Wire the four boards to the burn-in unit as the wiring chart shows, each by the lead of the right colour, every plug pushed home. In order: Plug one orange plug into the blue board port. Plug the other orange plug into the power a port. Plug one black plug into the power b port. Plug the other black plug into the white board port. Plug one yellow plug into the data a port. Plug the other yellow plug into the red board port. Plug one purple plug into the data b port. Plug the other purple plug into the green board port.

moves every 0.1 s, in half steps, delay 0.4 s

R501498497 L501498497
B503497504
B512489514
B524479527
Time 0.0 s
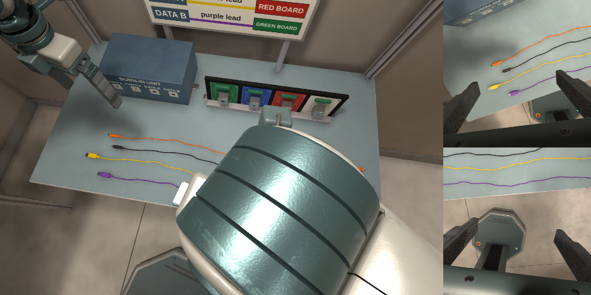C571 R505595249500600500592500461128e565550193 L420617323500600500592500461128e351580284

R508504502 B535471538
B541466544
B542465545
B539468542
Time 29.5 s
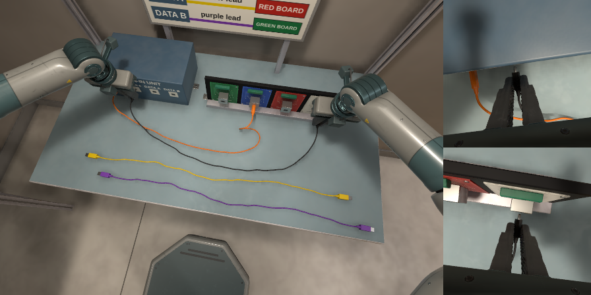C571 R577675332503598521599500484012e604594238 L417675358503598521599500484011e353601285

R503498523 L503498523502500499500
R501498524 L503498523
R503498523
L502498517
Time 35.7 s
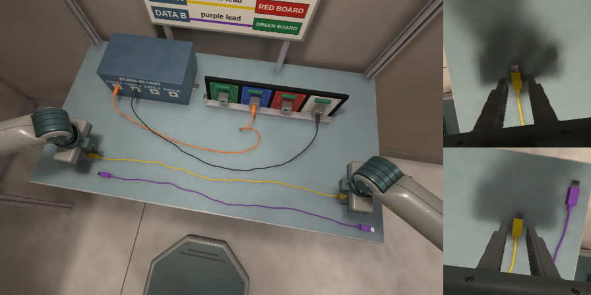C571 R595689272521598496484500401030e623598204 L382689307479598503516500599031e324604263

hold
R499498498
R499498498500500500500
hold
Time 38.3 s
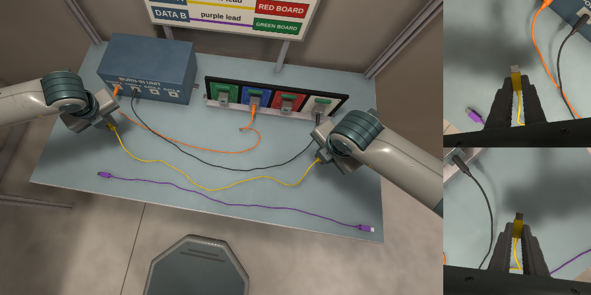C571 R572667300516598511557500418015e612587225 L408667327488598516581501559015e340594277

R439498564503452501500 L560500545500548500500
R445504563502452499500 L558506546502548499500
R454514563502452499500 L552512547502546499500
R468526560500454500500 L540526546502546499500
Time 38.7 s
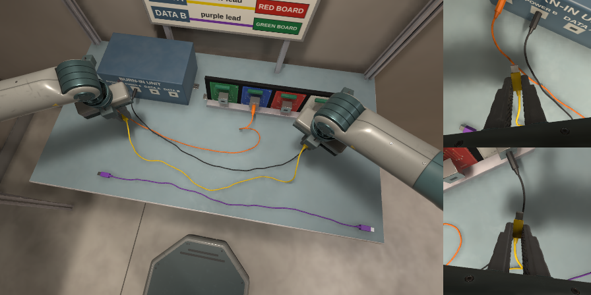C571 R562666310512598514577500436015e606586234 L418666334493598519593500536015e348594282

R480538556500456500500 L530538548502544499500
R491542548503464501500 L520540542502536499500
R498536535503472501500 L512536532502528499500
R501522520 L506522520502518499500
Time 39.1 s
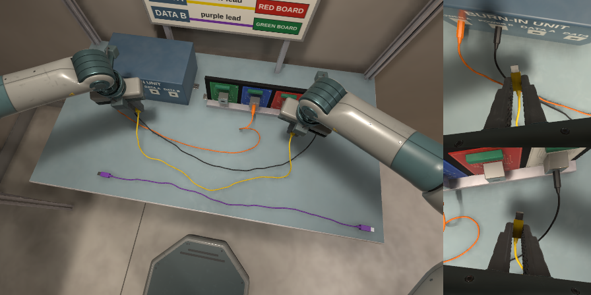C571 R553667321508598517591500459015e599587243 L428667342498598520600500510015e355595286

R502508508502492499500
hold
hold
hold
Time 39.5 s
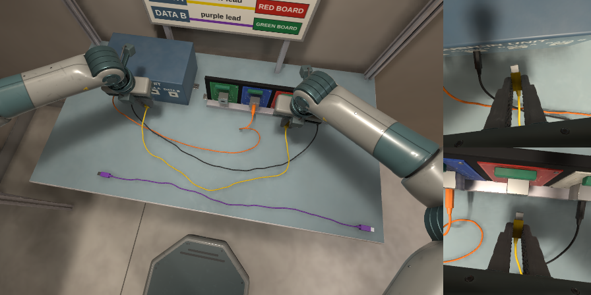C571 R550673330504598518598500480015e595592248 L432673349503598519599500488015e359599289

hold
hold
hold
R501498497 L501496497
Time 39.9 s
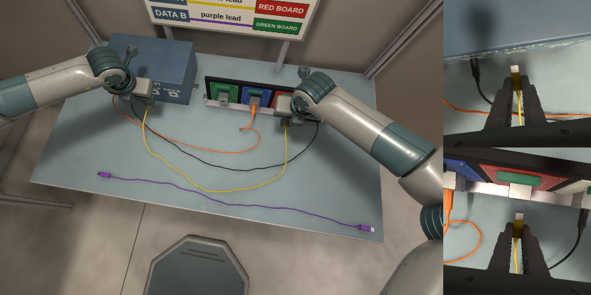C571 R551675331503598519599500483015e595593248 L432675351504598520599499483015e360600289

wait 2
R499498503500498500500 L503498501
R498498505 L506498506498500501500
R497498511 L509498509
R497500511 L510498511
R498500513 L507498510501502502500
R497498511 L506498511
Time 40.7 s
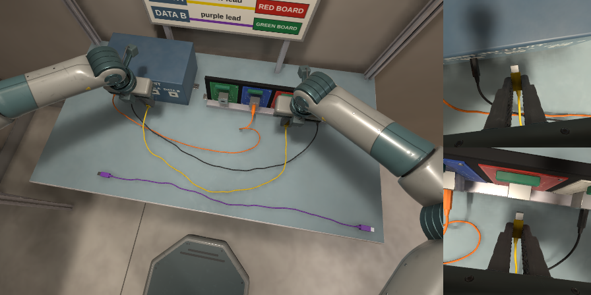C571 R551675331503598519599500483015e595593248 L432675351504598520599499483015e360600289

R498496510 L503498510
R498496510 L503498510
R500498509 L502498508
R501498511 L503498510
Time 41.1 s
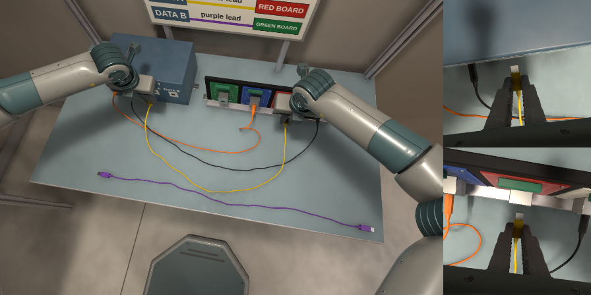C571 R550675333503598518599500484015e593593249 L434675353503598519599500483015e362600290

R503498514 L503498514
R503498519 L502498517
R505500522500500500500 L504498520
R505500527 L504498525
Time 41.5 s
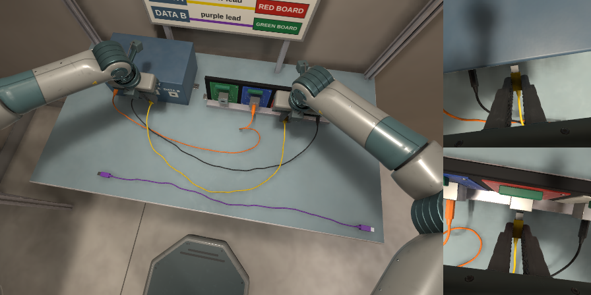C571 R550675335503598518599500484015e592593251 L434675355503598519598500483015e364600291

R505500522 L505498522
R505500522 L505498522
R504500520
R503500514
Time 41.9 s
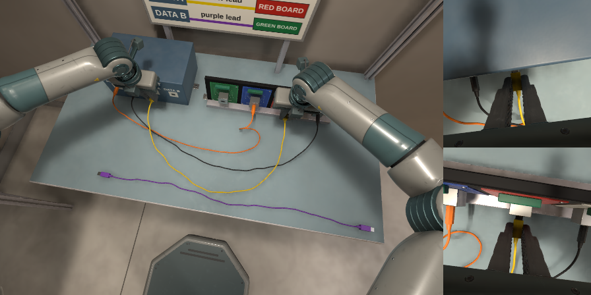C571 R550675337503598518599500484015e590594252 L435675356503598519598500483015e366600292

R502500508 L503498505
R501500502 L502498499
R501500497 L502498495504500498500
R499500494 L500498491
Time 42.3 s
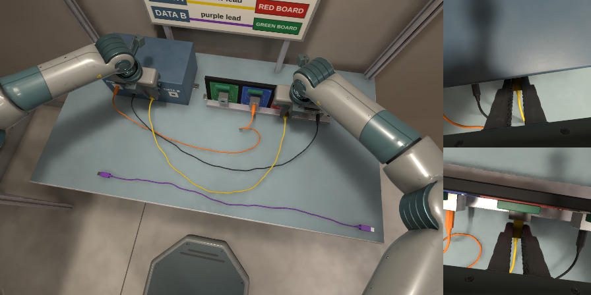C571 R551675339503599516599500484015e588595254 L435675358502598518599501483015e369601292

hold
hold
R500500496
hold
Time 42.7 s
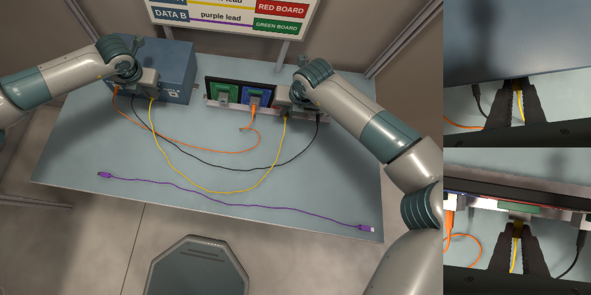C571 R551675339503598517599500484015e589594253 L435675358503598519599501483015e368601292

hold
R500500496498500501516 L501496493500500500516
hold
hold
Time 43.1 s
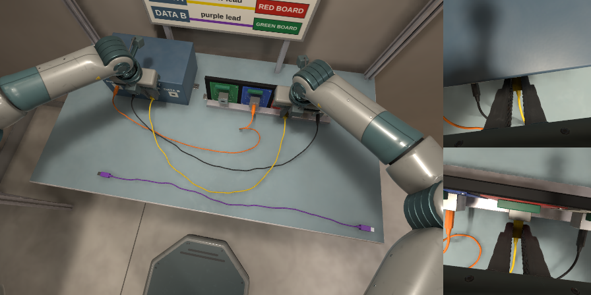C571 R551675339503598518599500484015e590594252 L435675358503598520599500483015e366600292

hold
R500490496500502500500 L498492496
R498476492500506500500 L498480492499496498500e503486501
R503456480502514499500 L493460483500488500500
